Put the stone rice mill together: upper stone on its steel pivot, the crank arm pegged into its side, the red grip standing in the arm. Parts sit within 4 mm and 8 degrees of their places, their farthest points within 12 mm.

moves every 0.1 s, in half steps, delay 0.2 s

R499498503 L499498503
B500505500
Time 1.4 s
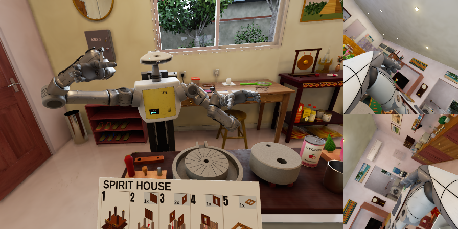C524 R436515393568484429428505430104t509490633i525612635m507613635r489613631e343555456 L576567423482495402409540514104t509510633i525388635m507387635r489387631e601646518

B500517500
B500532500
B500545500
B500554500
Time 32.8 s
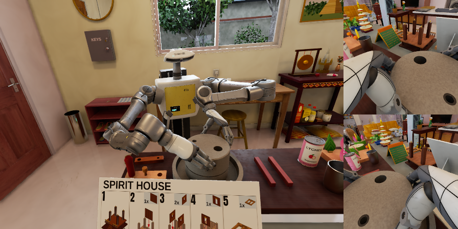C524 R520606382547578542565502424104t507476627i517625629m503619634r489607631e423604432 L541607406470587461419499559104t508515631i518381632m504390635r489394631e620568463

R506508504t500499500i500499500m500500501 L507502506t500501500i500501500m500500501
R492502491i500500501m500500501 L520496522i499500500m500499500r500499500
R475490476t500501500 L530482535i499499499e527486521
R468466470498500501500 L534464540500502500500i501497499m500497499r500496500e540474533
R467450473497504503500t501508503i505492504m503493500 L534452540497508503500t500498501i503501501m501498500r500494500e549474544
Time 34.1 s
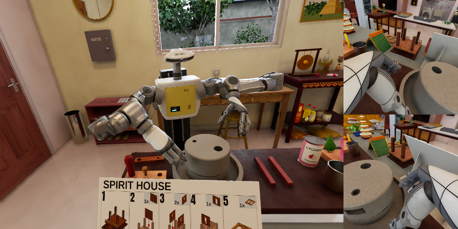C524 R492606390539589523544504410072t512509634i525599636m506595636r489590631e395596445 L567594418442573465445496583104t509511633i525389635m506388635r489387631e656567508

R431538573495520518500t500503500i500490500m500495500r500496500 L556486509487526514500
R431538573496520517500t500502500i500490500m500495500e439482561 L542488506490518511500
R431540573496522517500t500503500i500496500 L525492502494510507500
R432540570495522518500t500499500m500499500 L512496502
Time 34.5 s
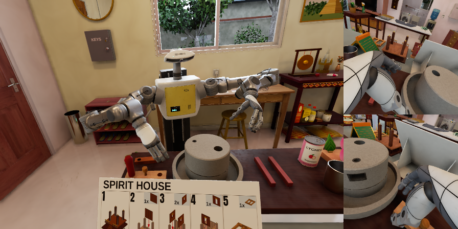C524 R479613402532594514530504405055t513516634i525588636m506586636r489584631e379592459 L578591420430565470460499592104t509511633i525389635m506388635r489387631e661565528

R437540566495522518500t500508499i500496499m500497499 L503498501
R441542565495522518500t500501500i500498500m500500499
R453540553496518515500t500504500i500497500m500499500
R471534534498512510500t500498500i500501500m500501500
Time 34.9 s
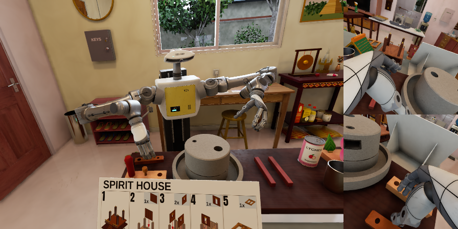C524 R463623418521598503511501401045t514521634i525582635m506582635r489584631e369585472 L580590420428563471463500593104t509511633i525389635m506388635r489387631e661564530

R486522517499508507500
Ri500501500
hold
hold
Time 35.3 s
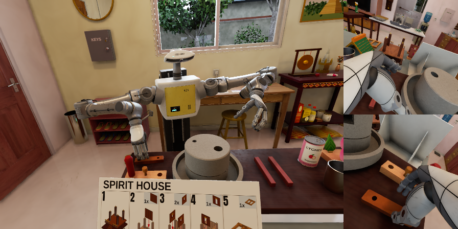C524 R459629422516599500504500400048t513519634i525583635m506583635r489584631e367583476 L580590420428563471463500593104t509511633i525389635m506388635r489387631e661564530

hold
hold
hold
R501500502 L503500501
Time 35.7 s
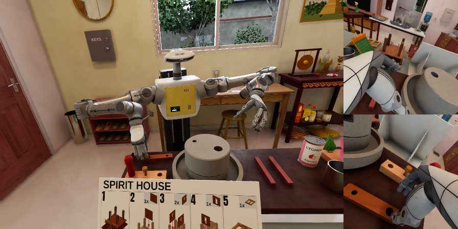C524 R459629422516599501504500400048t513519634i525583635m506583635r489584631e367583475 L580590420428563471463500593104t509511633i525389635m506388635r489387631e661564530

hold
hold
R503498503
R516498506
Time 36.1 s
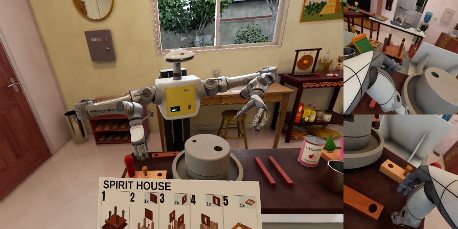C524 R459629422516599501504500400048t513519634i525583635m506583635r489584631e367584475 L580590420428563471463500593104t509511633i525389635m506388635r489387631e661564530

R533500512
R559502520
R579502527500502500500
R581504526
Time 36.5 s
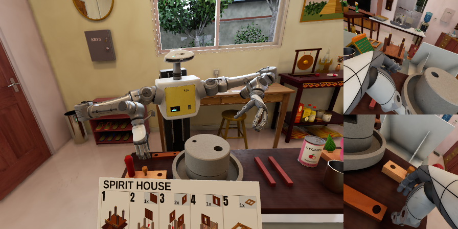C524 R464629424516599501504500400048t513519634i525583635m506583635r489584631e372588468 L580590420428563471463500593104t509511633i525389635m506388635r489387631e661564530

R569508525
R542522517
R519534509t500501500i500498500m500499500r500498500
R504536505t501505500i500495500m500496500r500495500
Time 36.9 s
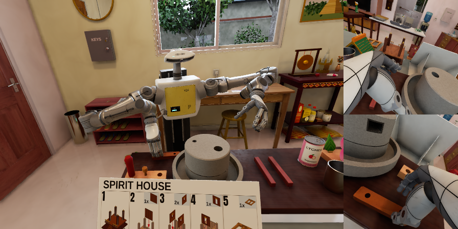C524 R480631429516599500503500400048t513519634i525583635m506583635r489584631e385597453 L580590420428563471463500593104t509511633i525389635m506388635r489387631e661564530

R499532503i500495500r500495500 L497498503
R498520501i500495500m500496500r500495500
Rt500503500i500495500m500496500r500495500
Rt500503500i500495500m500496500r500495500
